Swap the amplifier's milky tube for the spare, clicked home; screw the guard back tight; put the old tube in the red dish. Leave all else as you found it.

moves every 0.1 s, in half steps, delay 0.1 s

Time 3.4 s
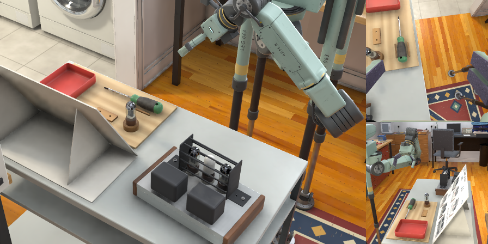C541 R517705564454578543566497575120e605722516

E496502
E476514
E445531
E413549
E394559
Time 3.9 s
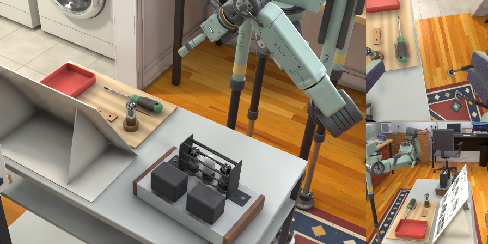C541 R517705564454578543566497575120e605722516

E395559
E418546
hold
hold
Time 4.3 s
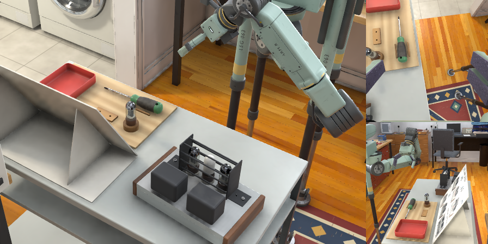C541 R517705564454578543566497575120e605722516

hold
hold
hold
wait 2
R487510500495498496460
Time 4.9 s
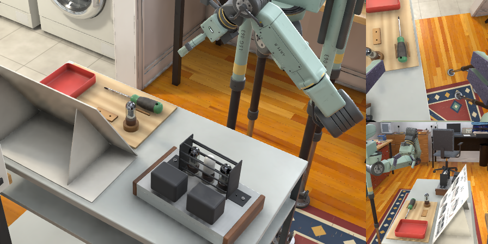C541 R517705564454578543566497575120e605722516

R470522498492496491460
R452536498486492485460
R437546496482490482500
R429552497480490480500
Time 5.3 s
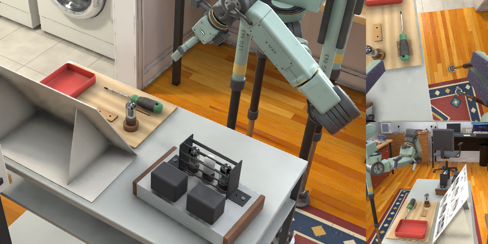C541 R509711564460585535563498578120e597714515

R425556496480488477500
R427554496480488477500
R433548498481490479460
R450536497486492485460
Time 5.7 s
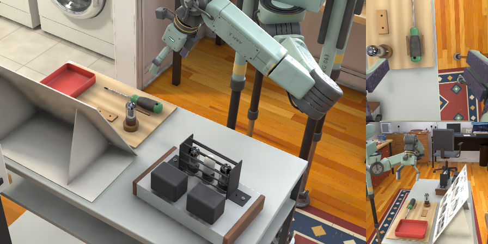C541 R493723563474595519556498583102e581701514

R466524497489494491460
R483512499495496496460
R494504500498498499466
hold
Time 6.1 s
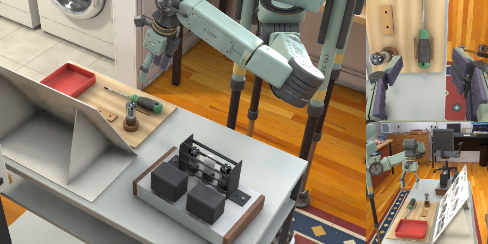C541 R487728563480597513553499585066e575698515

hold
hold
hold
R498516499
